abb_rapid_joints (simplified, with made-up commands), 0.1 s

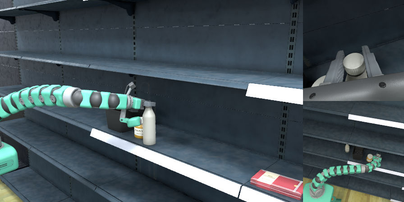R joints 41 23 20 4 -116 -20 -85, 526 -738 208, 93 -31 -19, -31 -95 2, 32. Torso joints 449. Camera -603 -1616 541, 77 60 -22, 61 -79 0
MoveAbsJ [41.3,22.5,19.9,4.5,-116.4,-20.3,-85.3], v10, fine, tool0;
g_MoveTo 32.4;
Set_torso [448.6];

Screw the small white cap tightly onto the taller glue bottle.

MoveAbsJ [41.0,22.6,19.9,4.8,-117.3,-19.6,-85.3], v150, fine, tool0;
g_MoveTo 22.5;
Set_torso [447.6];
